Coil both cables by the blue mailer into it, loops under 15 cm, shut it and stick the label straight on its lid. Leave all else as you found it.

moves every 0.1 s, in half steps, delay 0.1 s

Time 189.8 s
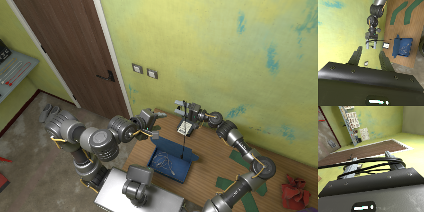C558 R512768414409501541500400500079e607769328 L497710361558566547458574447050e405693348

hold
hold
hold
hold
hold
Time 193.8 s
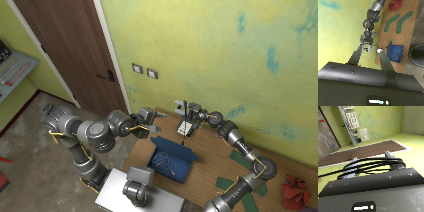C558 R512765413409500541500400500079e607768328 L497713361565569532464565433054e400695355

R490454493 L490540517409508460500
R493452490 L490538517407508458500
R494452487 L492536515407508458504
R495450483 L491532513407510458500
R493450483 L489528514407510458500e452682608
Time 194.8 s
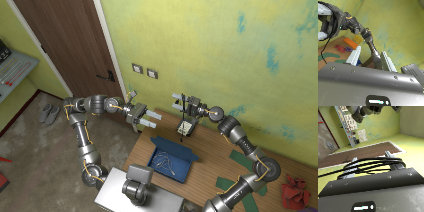C558 R508742407409501541499400501079e606756324 L492731371592504460468449420058e378761413

R494438479 L496556528408500535500
R493438481 L494558529407500539500e476548497
R491438482 L494560531407500539500e475542493
R491438484 L493560533407500539500
R491438484 L495560533410500541500
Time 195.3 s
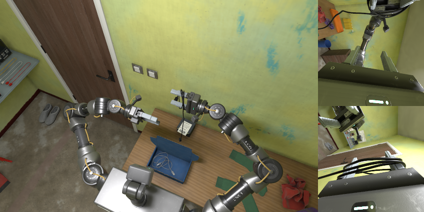C558 R506727403409501541499400501079e604748322 L491745378592500460492402481061e373777414

R493438481e486462487 L498558530408500541500
R493438481 L502558529410500541500
R493438481 L504558528408500541500
R491438482 L506558527410500541500
R491438484 L506558527407500539500e494534495
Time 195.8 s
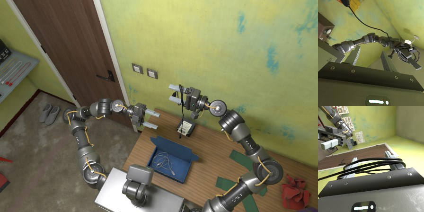C558 R504712398409501541499400500079e601740320 L491759386592500460524419554061e369787412

R493438483 L506560527409500539500e492532494
R493442483 L505556526413500538500
R493446481 L505554524419500536500
R494458487 L505538517437500529500
R497470490 L503526512458500520500
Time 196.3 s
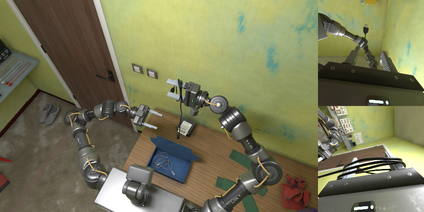C558 R502698395409501541499400500079e597733318 L492772392592500460540485590061e368795411

R499486496 L502514506478500511500
hold
R500498500
hold
hold
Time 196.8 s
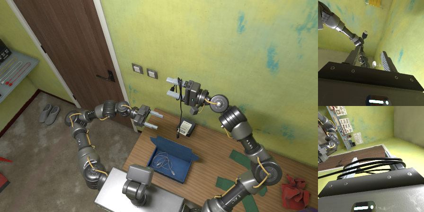C558 R502696394409501541499400500079e596731318 L492775393592500460540500592061e368797411

hold
L511496488502500499500
L524492474
L546484449504500499500
L562480432506500498500
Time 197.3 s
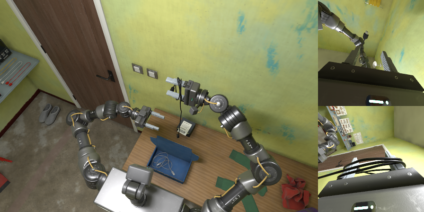C558 R502695394409501541499400500079e595731318 L495774390592500460540499592061e370797412

L575478422505500496500
L579480427505500496500e599482534
L576486438504500499500e596480528
L566492454504500499486e587484521
L552498470e570494513
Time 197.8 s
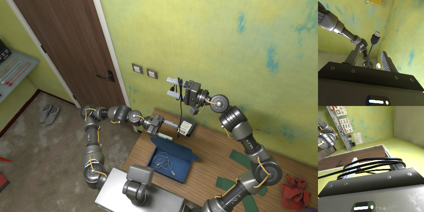C558 R502695394409501541500400500079e596731318 L512769374591500460540495591061e391794420

L536500481500500500500e546494508
L519498493e526496503
L507498496
hold
L499500498500500500460
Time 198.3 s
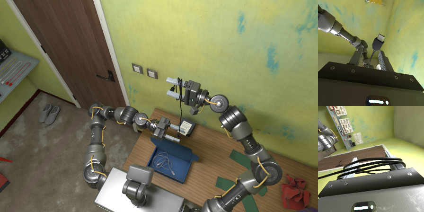C558 R502696394409501541499400500079e596731318 L519769371591500459540494591047e401793422

L500500500500500500460
L500500500500500500467
hold
L499500498
hold
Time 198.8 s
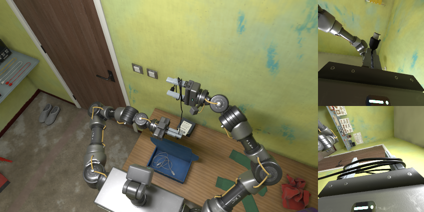C558 R502696394409501541500400500079e596731318 L519769371591500460540494591003e402793422

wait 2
L500500500
L499500502
L494500508
L481500522498500501500
L469500536496500501500
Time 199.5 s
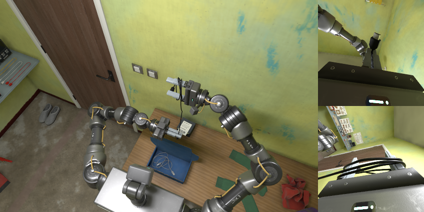C558 R502695394409501541500400500079e596731318 L519769371591500460540494591003e401793421

L457500554494500502500
L451500560492500502500
L457500552
L471500536497500503500
L489500518
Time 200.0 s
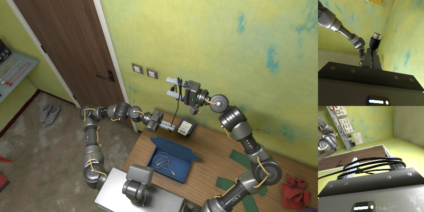C558 R502695394409501541499400500079e596731318 L509769383591500460540499591003e388795419

hold
L502500499
hold
hold
hold
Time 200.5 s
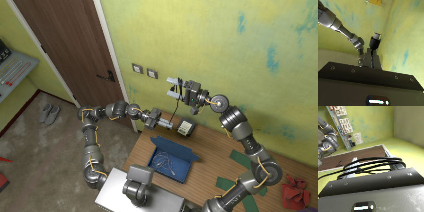C558 R502695394409501541500400500079e596731318 L508769385591501459541500591003e386794418

L498504501
L500510500
L502514499
L502514499
L499512498
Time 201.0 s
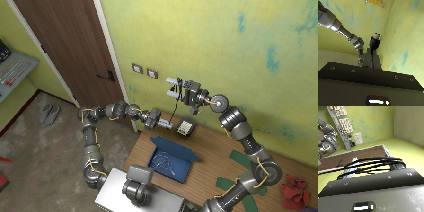C558 R502695394409501541499400500079e596731318 L508771385591500459541500591003e386795418

L499512498
L498514499
L500514500
L500496500
hold
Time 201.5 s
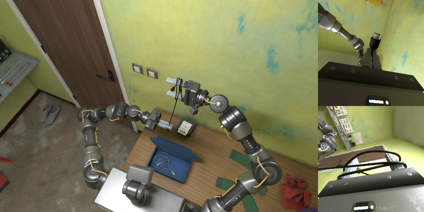C558 R502696394409501541499400500079e596731318 L508774385591500460540500591003e385798418

hold
hold
hold
hold
R498504499 L509500522511500495500
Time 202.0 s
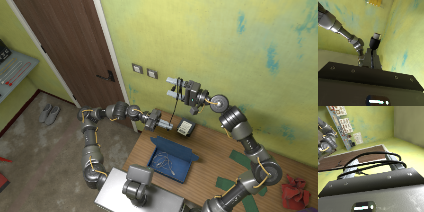C558 R502695394409500541500400500079e596731318 L508773385591501459541500591003e385797418

R496506495 L523496550524500489500
R497512488 L541488592544500479500
R496516487 L557474625563500471500
R495520483 L565452646577498465500e566442518
R494520481 L568426649585496463500e578414517
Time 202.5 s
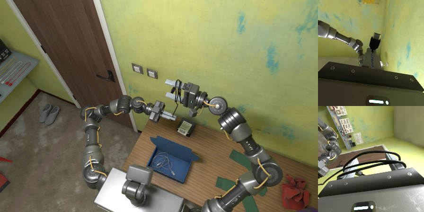C558 R501697392409501541499400500079e597731317 L514771400591500459539471587003e392795420

R494522479 L562398634589488462500e572396510
R491522478 L554376614589482462500
R489520478 L542354588588472460500
R489520478 L530344562586464460500
R491522482 L519330536588462460500
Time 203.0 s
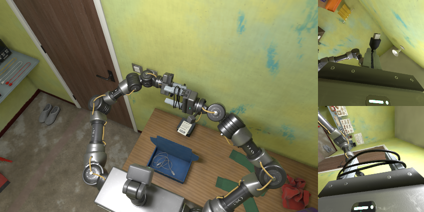C558 R500703388409500541500400500079e600733315 L528747430594498467514412546003e408772421

R494526485 L510328512587464462500
R495532489 L499330484590470466500
R498534494 L490340459591476469500e492404465
R499536498 L477352429597484474500
R499538498 L466370406596492480500
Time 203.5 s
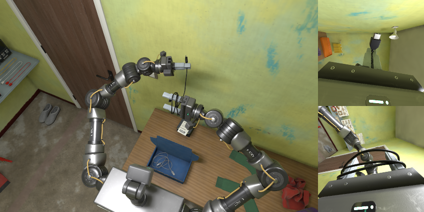C558 R498709385409501541500400500079e602736314 L530707432598485486482405473003e411750416

R499538498 L456394384597502484500
R498536499 L450418371599510488500
R500534500 L447446359599518490500
R501534502 L448468355597520491500
R501528504 L453490360596518487500
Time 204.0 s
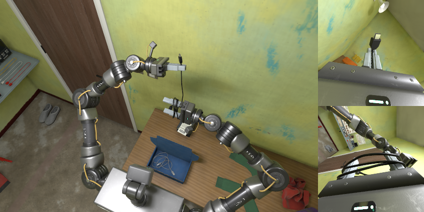C558 R498718385409500541500400500079e605741314 L520684405595488472470457415003e404731405

R502520508 L461502374594512481500e453456453
R505510511 L469514392594506473500
R506504515 L477524413592502467500
R507498519 L483534434591502461500
R509496522 L487542449593502461500
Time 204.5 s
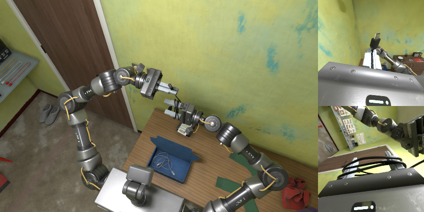C558 R499722387409501541500400500079e606743315 L511684376592499460463535414003e393722395

R509496522 L490552465592500459500e466494485
R511494524 L493558475594500458500e469496486
R510490520 L498562486591500461500
R510484520 L504562499587500462500
R512468526 L518558526574500468500
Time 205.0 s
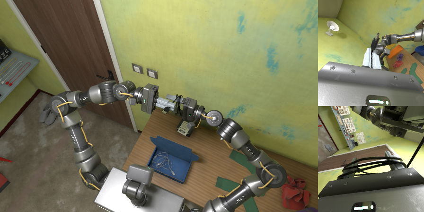C558 R501721392409501541499400500079e605743317 L509697368591499460486593467003e385721392

R513454532 L530550552557500475500
R511450530 L532534561533500486500
R509460524 L528518554515500494500
R505474511 L518508532
hold
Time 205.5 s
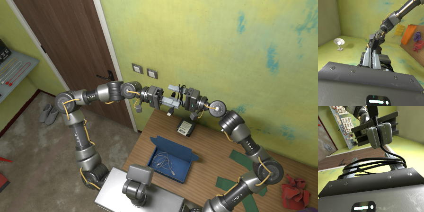C558 R504712398409501541499400501079e601740320 L515707378591499459504600507003e389724397

L499498496
hold
hold
hold
hold
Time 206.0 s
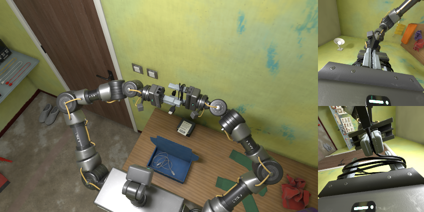C558 R504710398409501541499400500079e600739320 L516707378591499459504600508003e390725397

hold
hold
hold
L499502498500500500510
L501508502500500500529
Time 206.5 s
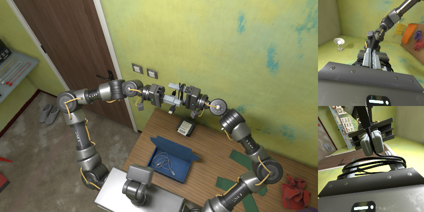C558 R504711398409501541500400500079e600739320 L516707379591499459504600507003e390725398

L501514504
L501518502500500500540e498500499
L500520500500500500532
L499522498502500499520
L498528492
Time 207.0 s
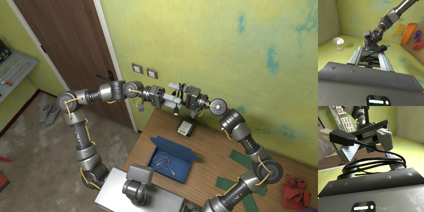C558 R504711399409501541500400500079e600739320 L516710379591499459504600507054e390725398

L494534487
L490544480
L488554472
L484562467
L483566463
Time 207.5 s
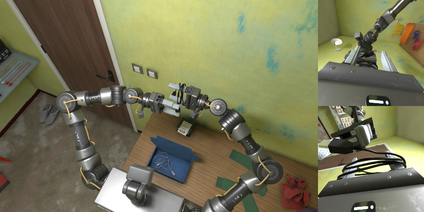C558 R504711398409501541499400500079e600739320 L514719376591499460504600508060e387728399

L477564469e478516504
L467560480
L448552499
R498502501 L430546516
R498512501498500501500 L416546533497500505500
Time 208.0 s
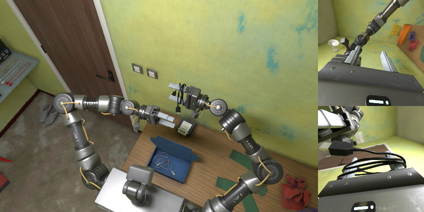C558 R505711398409501541500400500079e600739320 L508734370592499460504600508060e380734401

R499528498496500501500e510510493 L412554540495498510494e411554482
R506566492491500505500e524530489 L417570545491496519500e416550476
R513602486487500506500 L428586546486494529487e426544474
R519636480483500507500 L441602548480492539500e439540478
R523654479481500507500 L447612549479492543494e452532478
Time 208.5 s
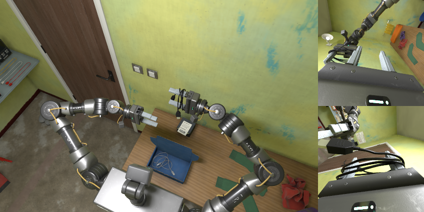C558 R505722397409501541502400506079e605745319 L487749380592507462493600502047e360746397

R523666479478500511500 L446618551478490546500e461528480
R519668480478500511500 L442618552476490547494
R515666481478498509500 L438616551476490547500e475534493
R513666480479498508500 L437618547476490547495
R511664482479500508500 L439620543482488547500
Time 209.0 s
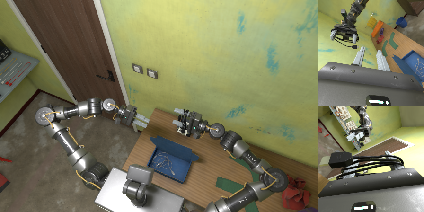C558 R510760392409500541510403522079e615767315 L474776392588533465459589482035e350755393

R506666484479500508500e511590495 L444626535487488548500e497518505
R495666489481500506500 L447634524497490547500e503516510
R483668492482500503500 L448640515503490547500e506518515
R474666497484500501500 L446644509510490547500
R472664498484500501500 L447644505511490547500e517516524
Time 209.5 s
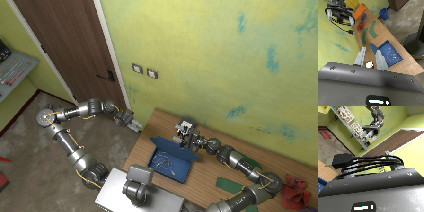C558 R510800389409502541515408537079e617789315 L460807399573561469432567469030e349760394

R474658497484500503500e475586522 L449638502513490544500
R476646497486502502500e469550538 L452626501512492540500
R476646497486502502500e461522559 L453626503512490542500e533520536
R474654497485500500500e451530566 L451632502513490544500
R475664499484500501500e445562554 L445638505513490544500e554544549
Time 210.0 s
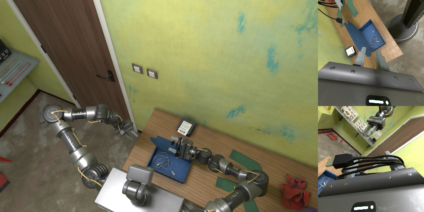C558 R504837388409505541517414548079e610805323 L448840400549585480415542468030e355764400

R473666500484502501500e443590533 L445636505513490544500e563548551
R479660498485502498500e444596516 L453618503511492538500e561546545
R484656496486502494500e446592507 L465592500509494531500e556532536
R494644500488502489500e451576504 L479554500506496519500
R498640501489504482500e454564505 L489526497
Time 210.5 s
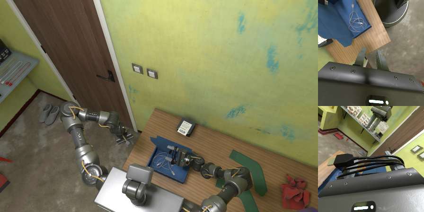C558 R498876388409511540517421559079e597823331 L437870402520598491408516464030e368774411

R503630503489504476500e459546508 L496506499
R507624504489504470500e463532515
R512616505491506461500e465508529
R519604507492508450500e469484542
R525592507491508440500e473464550
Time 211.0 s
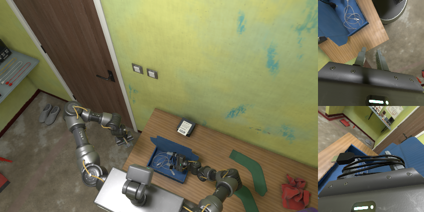C558 R499907389415532541503424565079e587834334 L435873401516598492408512464030e371776412

R529586506489510434500e469462553
R532580503489512432500e461464553
R537572504488514431500
R540566501488516431500
R542562500488518431500
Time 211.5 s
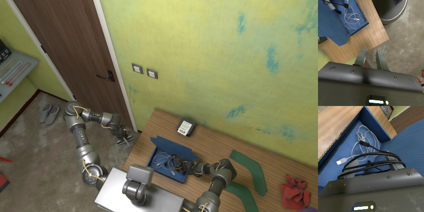C558 R506928390446572543472437572079e578827345 L435873401516598492408512464030e371775412

R539556499488518437500
R535548498485518442500
R528538496487516454500
R520526496491512467500e445522510
R513516494494508481500e469518501
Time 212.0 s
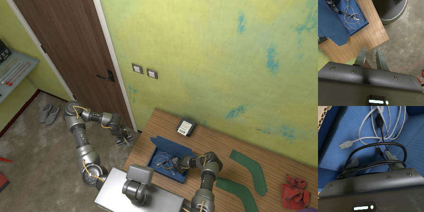C558 R515941390493592539457462582079e560827355 L435873401516598492408512464030e371775412

Re487510498
hold
hold
hold
hold
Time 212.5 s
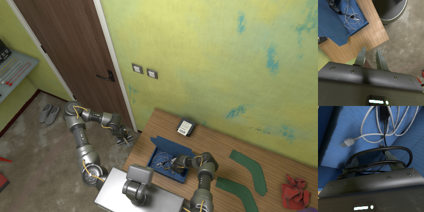C558 R517943390502593536457468584079e556829355 L436873401516598492408512464030e371775412

hold
hold
hold
R500500500500500500490
R500500500500500500490
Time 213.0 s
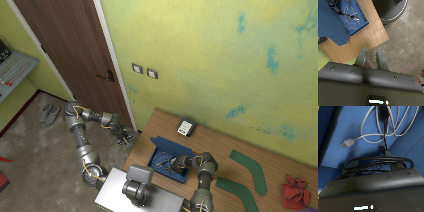C558 R516943390502593536457468584079e556829355 L435873401516598492408512464030e371775412

R500500500500500500490
R500500500500500500490
R500500500500500500490
R500498500500500500490
R500498500500500500490
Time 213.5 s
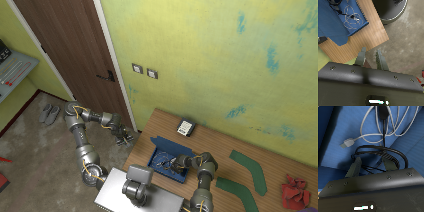C558 R516943390502593536457468584057e556829355 L435873401516598492408512464030e371775412

R500500500500500500482
L500500500
hold
hold
R500498500500500500486
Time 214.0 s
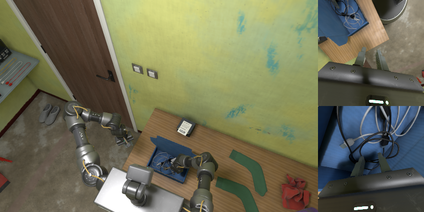C558 R516943390502593536457468584039e556829355 L435873401516598492408512464030e371775412

hold
hold
hold
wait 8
R501498498
R501496498
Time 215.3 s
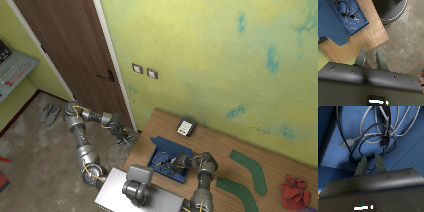C558 R516943390502593536457468584025e556829355 L435873401516598492408512464030e371775412

R500488494
R499476490
R498462486
R497452482
R496448480
